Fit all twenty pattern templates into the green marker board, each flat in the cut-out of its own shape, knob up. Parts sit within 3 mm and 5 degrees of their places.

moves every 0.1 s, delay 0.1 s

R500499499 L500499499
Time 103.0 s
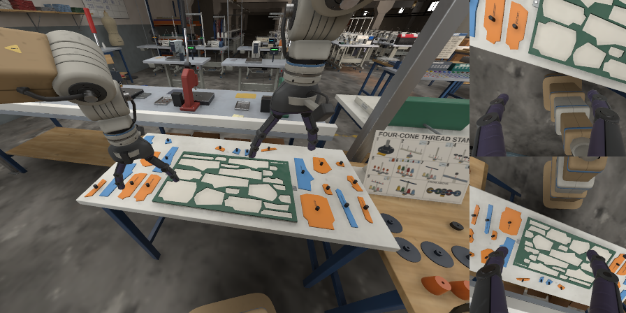C541 R528554321500600500402500483126t500426646i500574647e572480283 L438585323500600500598500517126t500575646i500426647e411501276 E489541

R500496498e499502506 L500496498
R500490498e500500512 L500489498e501495502
R500481499e500496515 L500481499e500488502
R501475499e498490512 L501475499e501483502
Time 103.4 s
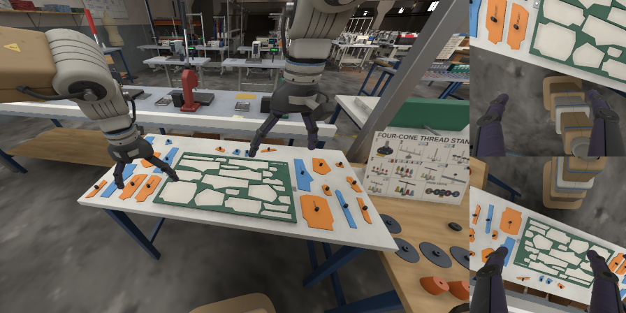C541 R528554321500600500402500483126t500426646i500574647e573483287 L438585323500600500598500517126t500575646i500426647e411502276 E489541

R501472498e496483505 L500472498e502481501
R500475498e496480502 L500474498e502482502
R499477498e496479501 L500477498e502483503
R500479499e497480502 L500480499e502484503
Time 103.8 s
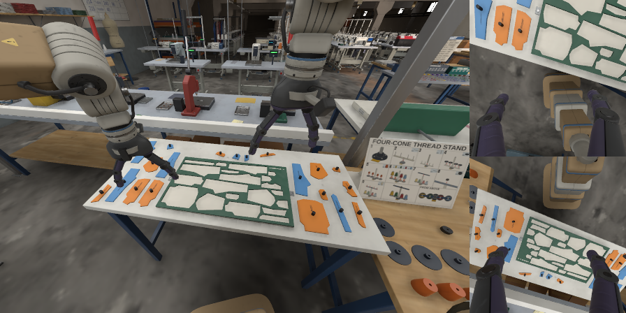C541 R528553321500600500402500483126t500426646i500574647e572484289 L438584324500600500598500517126t500575646i500426647e411503277 E489541

R500485499e500483504 L500485499e500488504
hold
hold
hold
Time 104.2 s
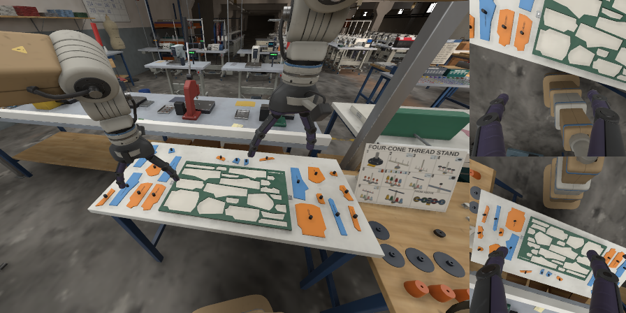C541 R528555322500600500402500482126t500426646i500574647e572485290 L438586324500600500598500517126t500575646i500426647e410505278 E489540

hold
hold
Rt500508500i500492500 L493502492500499500500t500492500i500508500
Rt500512500i500488500 L485507486500498500500t500488500i500512500e483499493
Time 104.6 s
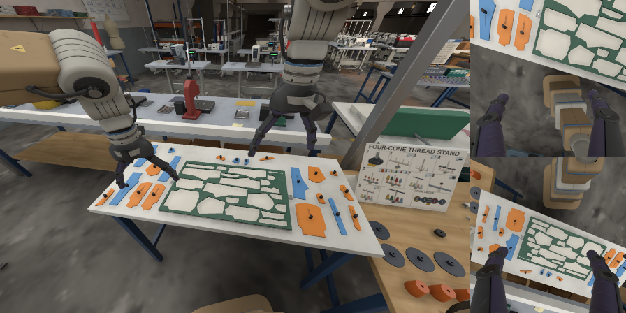C541 R528554322500600500402500483126t500427646i500572647e572485290 L437586323500600500598500518126t500573646i500428647e409505277 E489541

Rt500511500i500489500 L477512478500497500500t500489500i500511500e472500488
Rt500509499i500490499 L471515474500496500500t500491500i500511500
Rt500506500i500489500 L466517470500496500500t500493500i500511500
Rt500505500i500489500 L463519468500495500500t500495500i500511500
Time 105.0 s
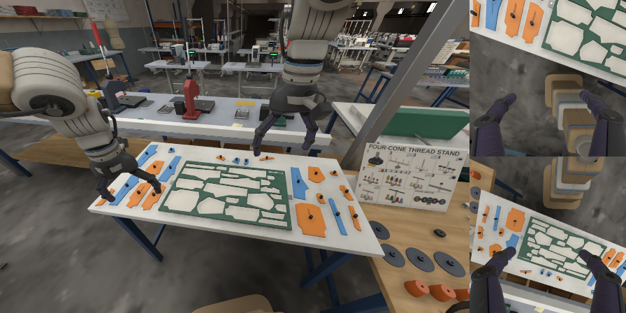C541 R528554322500600500402500483099t500441646i500557647e572485290 L425593313500600500597500523099t500559646i500443647e394507271 E489541

Rt500506500i500488500 L462520466500495500500t500495500i500511500
Rt500507500i500489500 L462521465500495500500t500494500i500511500
Rt500508500i500489500 L463520466500495500500t500493500i500511500
Rt500508500i500488500 L465519468499495500500t500492500i500511500
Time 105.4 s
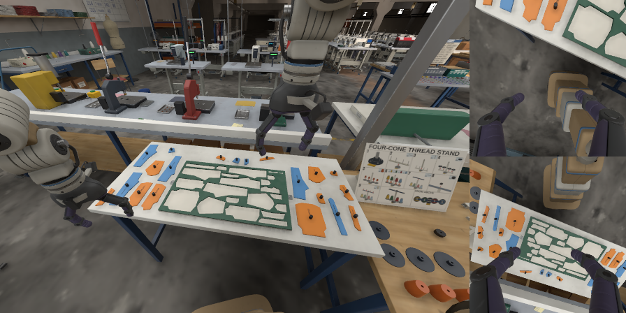C541 R528554322500600500402500483078t500449646i500544647e573485290 L409602300500600501595499530079t500552646i500456647e378513260 E489541

Rt500508500i500488500 L469517472499496500500t500492500i500512500
R502499499t500508500i500488500 L474514477500497501500t500492500i500512500
Rt500508500i500489500 L482509483500497501500t500492500i500512500e489506485
Rt500510500i500495500 L488505488t500492500i500506500
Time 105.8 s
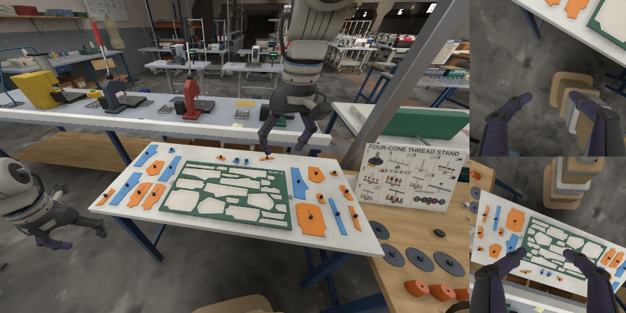C540 R528554322500600500402500483054t500459646i500530647e573485290 L398608291500600501594500535056t500542646i500469647e369518250 E489541

Rt500512500i500495500 L495502493t500489500i500505500
Rt500512500 Lt500488500
Rt500503499i500491498 Lt500497499i500506499
Rt500512496i500479493 Lt500488497i500520494
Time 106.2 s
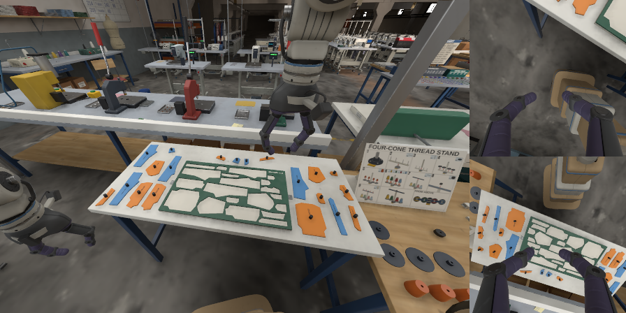C540 R528554322500600500402500483036t500472646i500524647e573485290 L396609289500600500593500536039t500530646i500475647e368519248 E489541

Rt500503500i500501500 Lt500495499i500506498
L501498499t500487497i500513495
R502499498t500497502 L501497499t500501501i500489503
R503498497 L502496498
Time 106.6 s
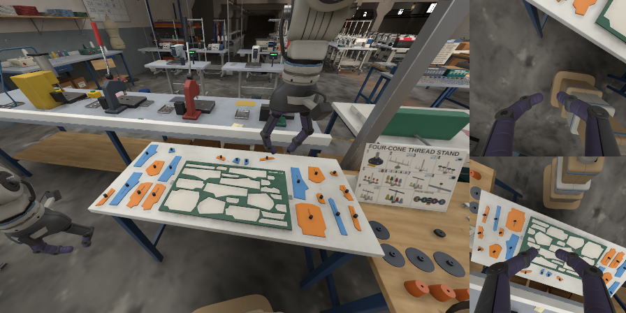C540 R528554322500600500402500483032t500475646i500523646e573485290 L396609289500600500593500536017t500520644i500486643e368519248 E489541

hold
hold
hold
hold
E495505
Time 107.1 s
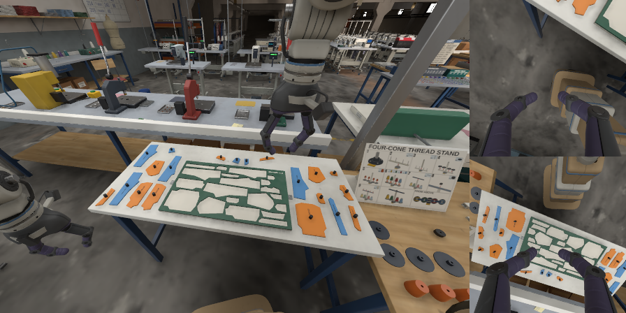C540 R528554321500600500402500483034t500474646i500525647e573485290 L396609289500600500593500536033t500525646i500475647e368518248 E489541

E475522
E449545
E432560
E437557
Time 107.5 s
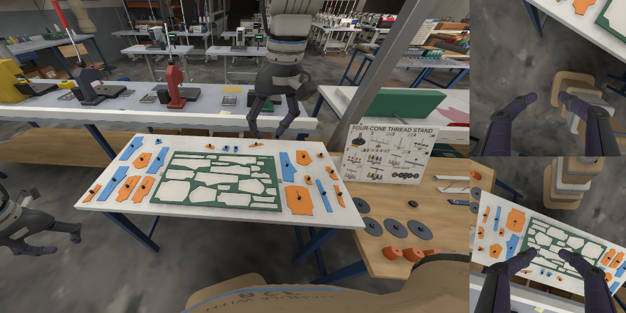C549 R513551327500600500406500467034t500474646i500525647e562482303 L388606273500600500586500550033t500525646i500475647e366515229 E480549

hold
hold
hold
hold
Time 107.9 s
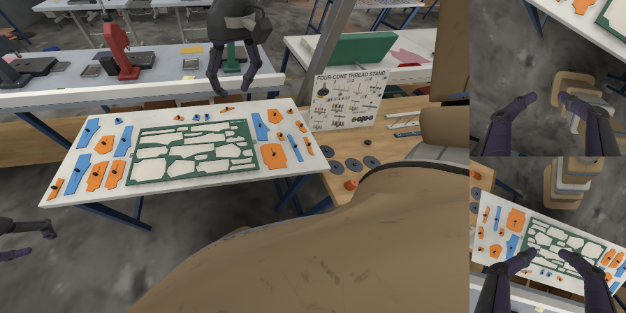C556 R499549330500600500411500454034t500474646i500525647e552479313 L383603259500600500579500562033t500525646i500475647e368513212 E472556

hold
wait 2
R509506502500499500500e507501502
R517514506500497500500e516502504
R526520510500496501500e523502504
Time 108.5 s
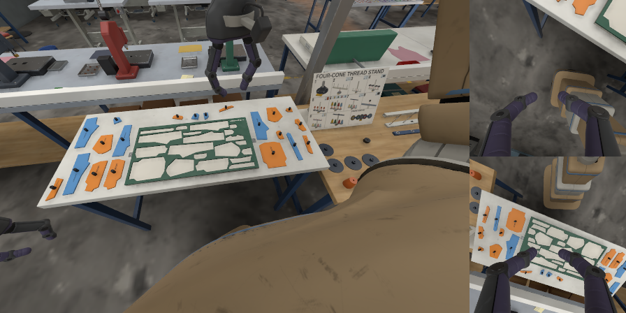C556 R501550331500600500412500453034t500474646i500525647e555480314 L383603259500600500578500562033t500525646i500475647e368513212 E472556

R533526513500495500500e528504506
R538531514500494500500e531510511
R540534516500494500500
R541535516500494500500
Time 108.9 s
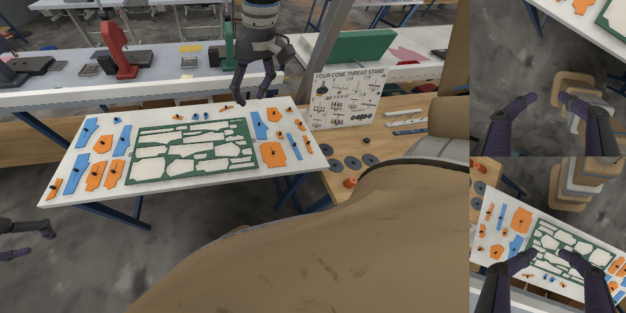C556 R515563336500600500416500446034t500474646i500525647e568484318 L383603259500600500578500562033t500525646i500475647e367513212 E472556

R541535517501493500500
R542536517501493500500
R542535516501493500500
R542535516500493500500e529529509
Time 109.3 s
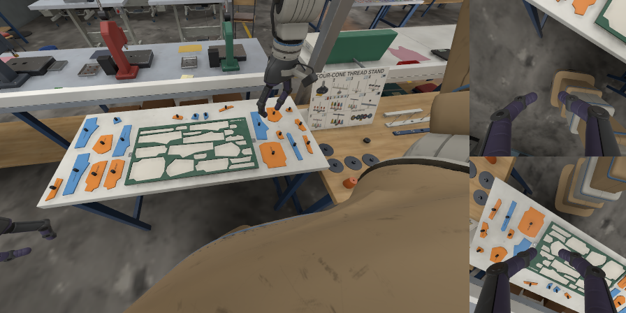C556 R531578344500600500421500438034t500474646i500525647e582493322 L383603259500600500578500562033t500525646i500475647e367513212 E472556

R542535517500493500500
R541535517501494500500e526530505
R541536517501494499500e525532504
R541535516501494499500e522534503 L500499499
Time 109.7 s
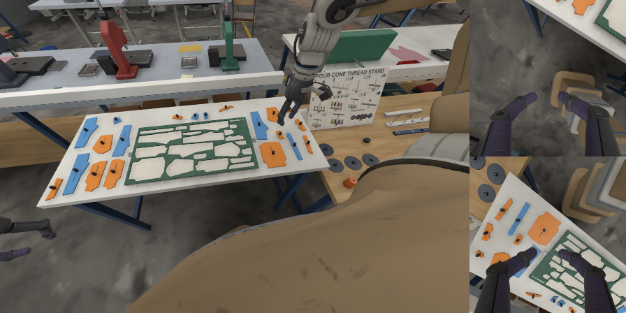C556 R548593351499600499428499431034t500474646i500525647e594507324 L383603259500600500578500562033t500525646i500475647e367513212 E472556

R542536517501493499500e523534500
R541534517501493500500e520532498
R541535517501493500500e517530497
R541535517502494499500e512530498
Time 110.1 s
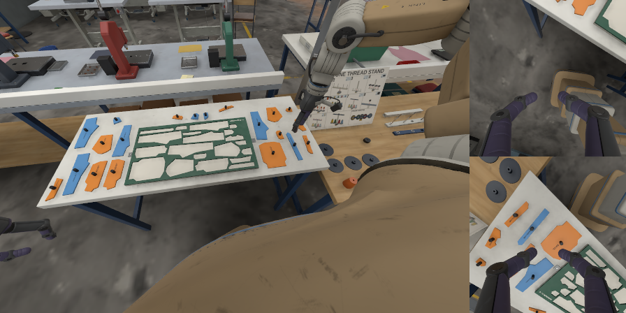C556 R566609358499600499435499424034t500474646i500525647e602521323 L382603259500600500578500562033t500525646i500475647e367513212 E472556

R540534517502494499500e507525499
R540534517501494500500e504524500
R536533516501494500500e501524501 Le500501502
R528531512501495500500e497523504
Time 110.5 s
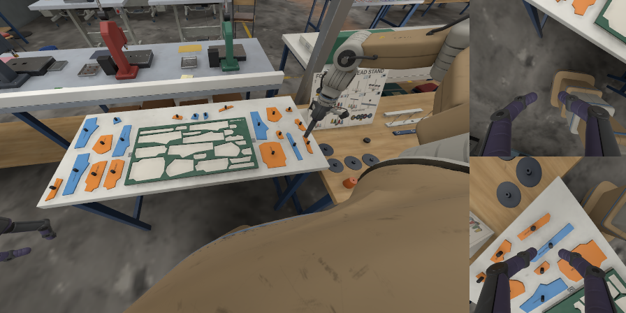C556 R583624365500600499443499418034t500474646i500525647e605531323 L382603259500600500578500562033t500525646i500475647e367513212 E472556

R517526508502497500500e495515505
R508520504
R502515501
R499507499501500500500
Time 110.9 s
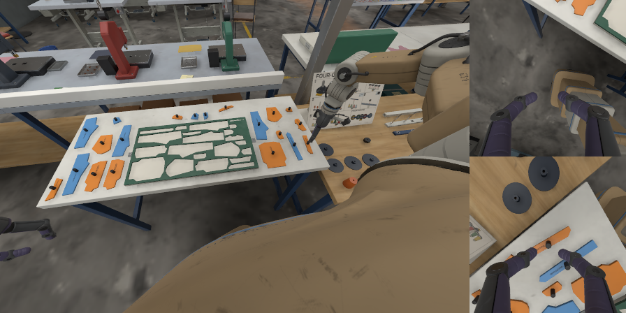C556 R590636368500600500446500416034t500474646i500525647e603536324 L382603259500600500578500562033t500525646i500475647e367513212 E472556

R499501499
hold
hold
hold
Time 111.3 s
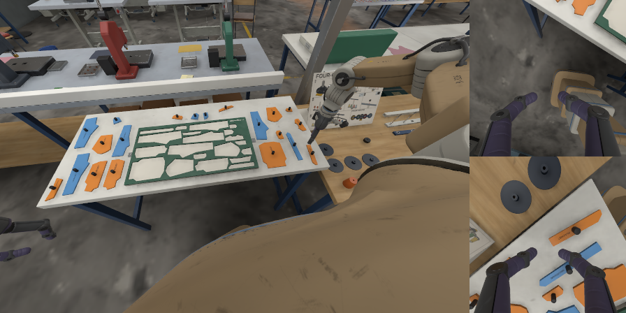C556 R590637368500600500446500416034t500474646i500525647e603537324 L382603259500600500578500562033t500525646i500475647e367513212 E472556

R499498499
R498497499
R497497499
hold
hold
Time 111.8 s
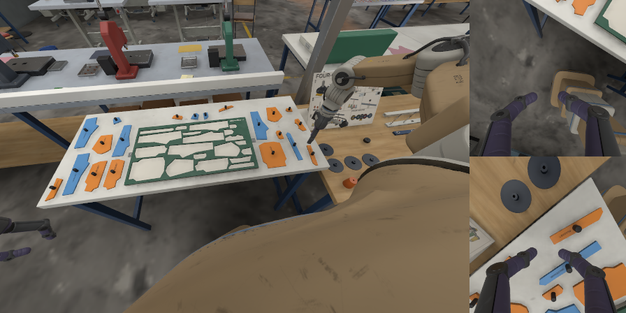C556 R589637368500600500446500416034t500474646i500525647e603536324 L382603259500600500578500562033t500525646i500475647e367513212 E472556

hold
R501496488500498500500
R501493476500495500500
R502493466500494500500
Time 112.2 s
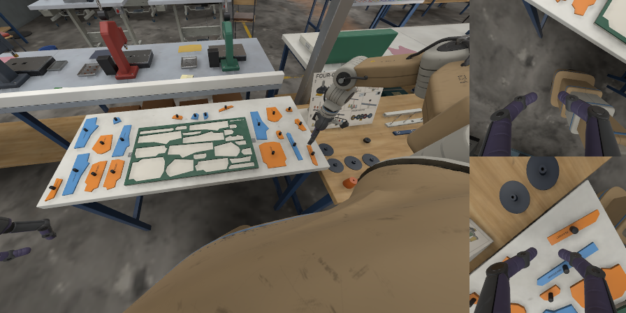C556 R589636364500600500449500414034t500474646i500525647e607536321 L382603259500600500578500562033t500525646i500475647e367513211 E472556

R502497464500494500500
R501501471499495500500
R501504482499497500500
R501503492
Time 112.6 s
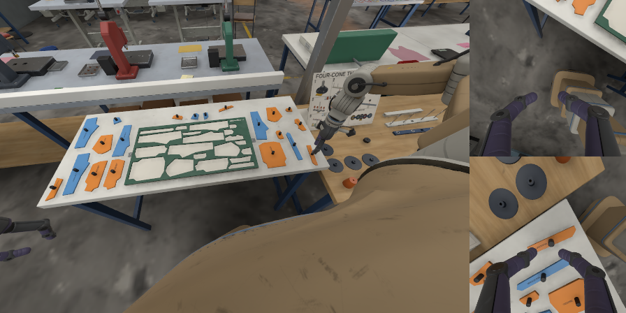C556 R590636353500600500455500411034t500474646i500525647e614536315 L382603259500600500578500562033t500525646i500475647e367513212 E472556

R500500497
hold
hold
R500505498t500505500i500495500
R500512498
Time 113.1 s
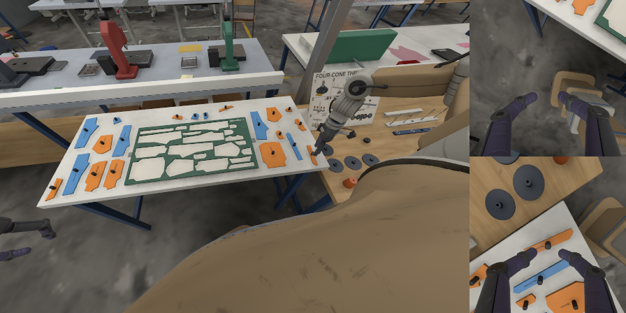C556 R590637352500600500455500411034t500474646i500525647e614536315 L382603259500600500578500562033t500525646i500475647e367513212 E472556

R500514499t500505500i500495500
R500511499t500505500i500495500
R500507498t500505500i500495500
R500503499t500505500i500495500
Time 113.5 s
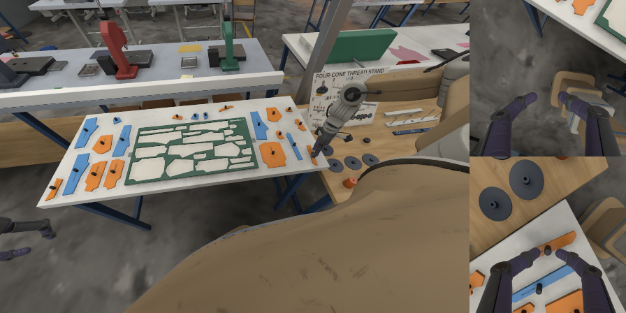C556 R590643352500600499455500411021t500481646i500519647e612538316 L382603259500600500578500562033t500525646i500475647e367513212 E472556

Rt500505500i500495500
R500499499t500505500i500495500
Rt500505500i500495500
Rt500501500i500499500
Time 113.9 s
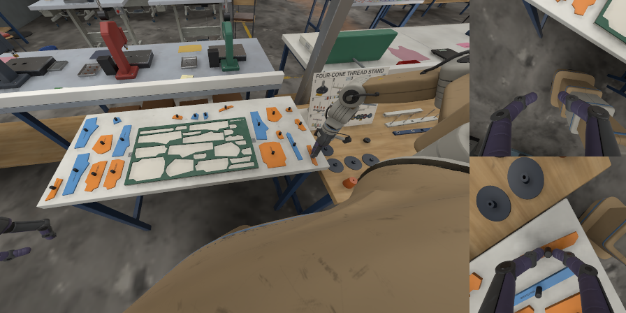C556 R590644352500600500455500411010t500487647i500514647e612538317 L382603259500600500578500562033t500525646i500475647e367513212 E472556

Rt500504498i500493497
Rt500508496i500487494
Rt500511495i500484493
hold
R500497499
R500490499501499500500
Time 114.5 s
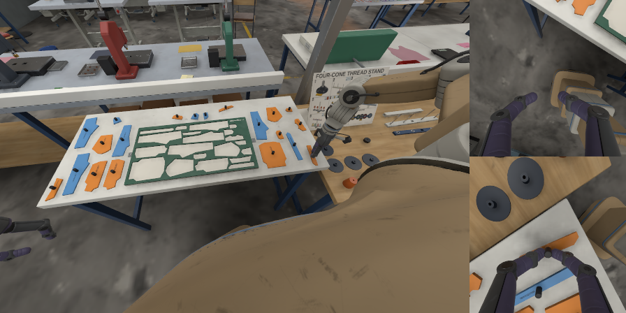C556 R590644352500600500455500411008t500488646i500512646e612538317 L382603259500600500578500562033t500525646i500475647e367513212 E472556

R499480499
R497471498500501500500
R491467497500505500500
R471476494500514500500
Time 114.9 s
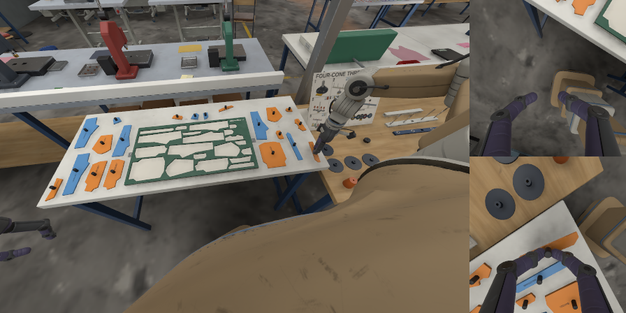C556 R588633352500600501453501412008t500488646i500512646e615536313 L382603259500600500578500562033t500525646i500475647e367513212 E472556

R450487490499525500500
R439495488499530500500
R437497486499532501500
R437498486500532501500e462499528
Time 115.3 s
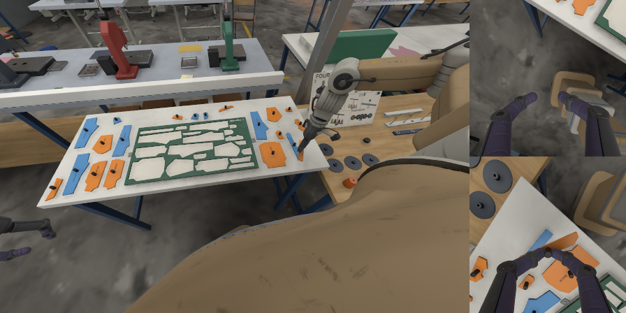C556 R566630348500600501423500437008t500488646i500512646e606535322 L382603259500600500578500562033t500525646i500475647e367513212 E472556

R437499486500532501500e454499529
R438499487500532502500
R437499486499533502500
R439498486499532501500
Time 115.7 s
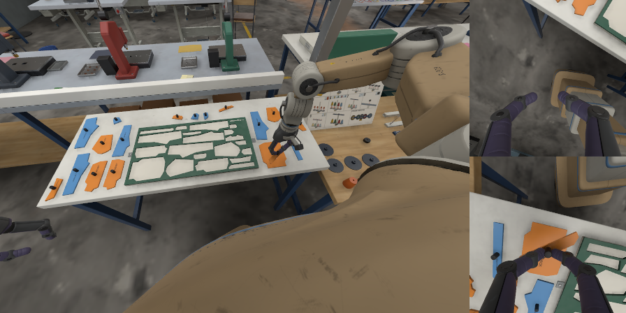C556 R539630343499600501402499478008t500488646i500512646e586536333 L382603259500600500578500562033t500525646i500475647e367513212 E472556

R437498486500533501500
R439499487501532501500
R444501488501529501500e445506504
R461510490500521501500e459509500
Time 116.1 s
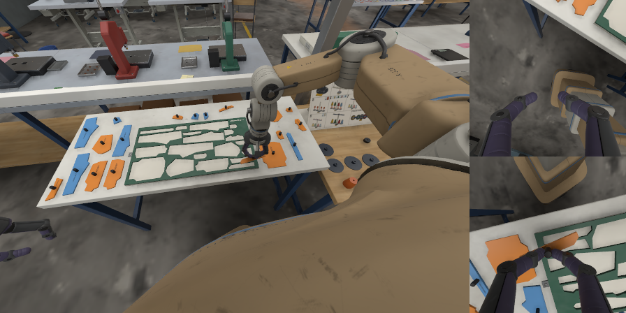C556 R514631338499600502403499523008t500488646i500512646e562539338 L382603259500600500578500562033t500525646i500475647e367513212 E472556

R480518495500511501500
R495519498500504501500
R501515500
R502507500
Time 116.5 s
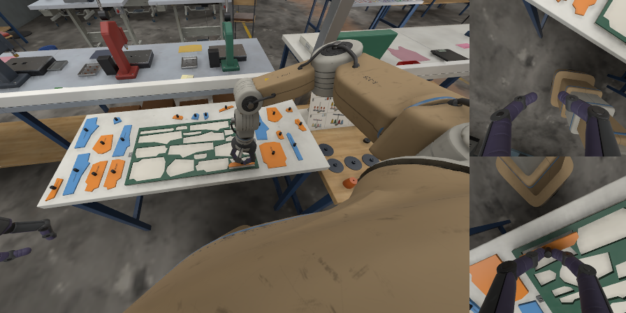C556 R508638337499600501406499533008t500488646i500512646e556544337 L383603259500600500578500562033t500525646i500475647e367513212 E472556

R501502499
hold
hold
hold
hold
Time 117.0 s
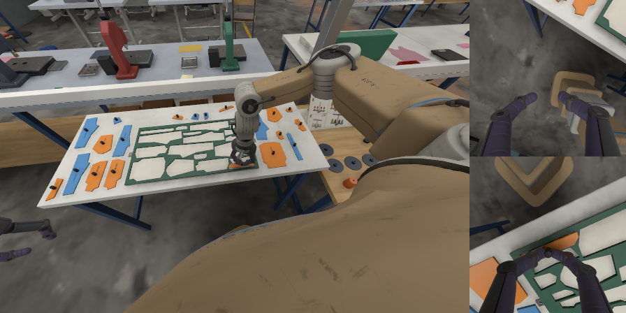C556 R508639337499600501405498533008t500488646i500512646e556545337 L382603259500600500578500562033t500525646i500475647e367513212 E472556

R502499500
hold
R502499500
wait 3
R501500500500501499500
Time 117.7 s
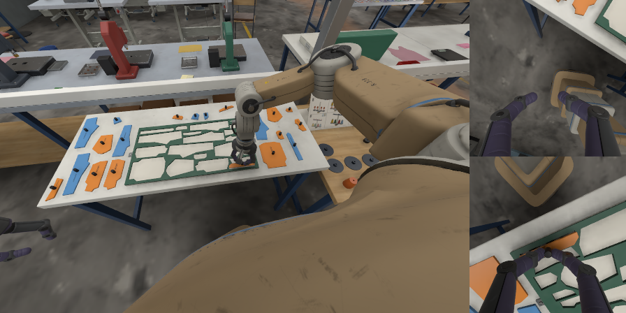C556 R508639337499600501405498533008t500488646i500512646e557545337 L383603259500600500578500562033t500525646i500475647e367513212 E472556

R501501500499501498500
R501502499
R501502499
R501502500
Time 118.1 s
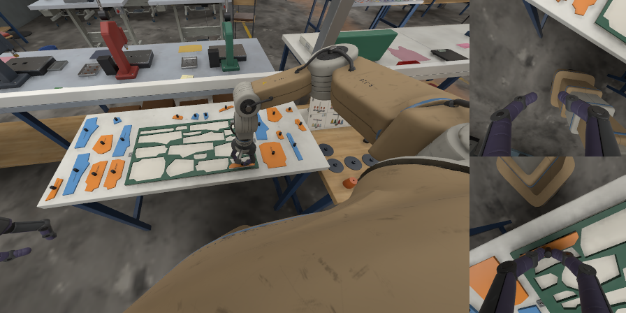C556 R509640337501600500406501533008t500488646i500512646e555546337 L383603259500600500578500562033t500525646i500475647e368513212 E472556

R502503500
R502503499
R501502499
hold
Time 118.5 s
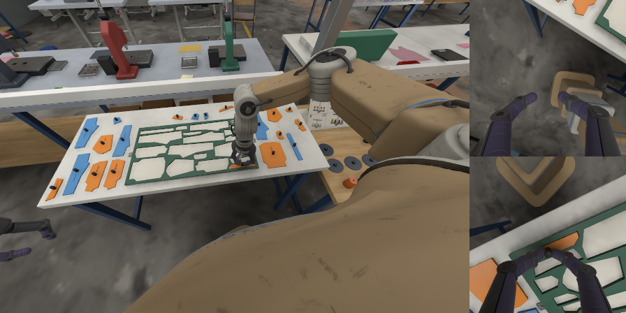C556 R509642337501600500406501533008t500488646i500512646e555546337 L383603259500600500578500562033t500525646i500475647e367513212 E472556

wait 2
Rt500505498i500492497
R501498499t500500501i500499500
R501497499t500498500i500502500
R501495500t500496500i500504500
R501487500t500489499i500510499
